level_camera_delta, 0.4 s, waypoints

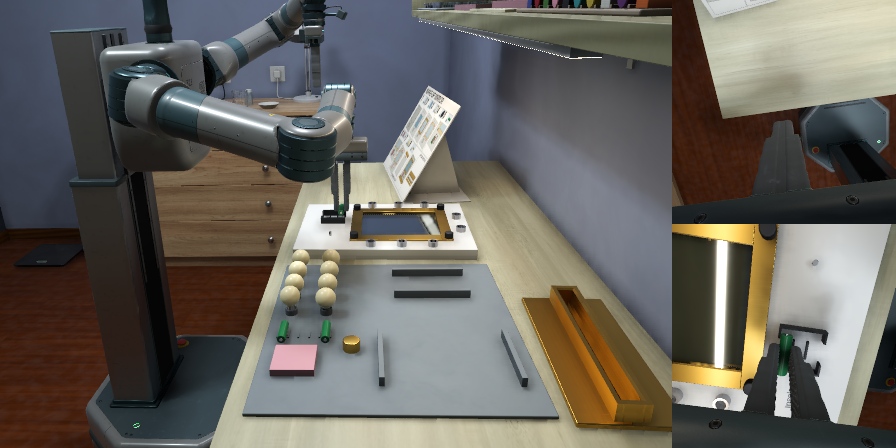R 0 452 1303, 0 100 -1, -100 0 7, 13. L -65 210 1752, 0 100 0, -5 0 -100, 0. Base. Camera 512, -1 36 93, 100 3 0

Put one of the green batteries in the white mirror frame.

R499504499500502500487 L500500499500500500501 B500499500
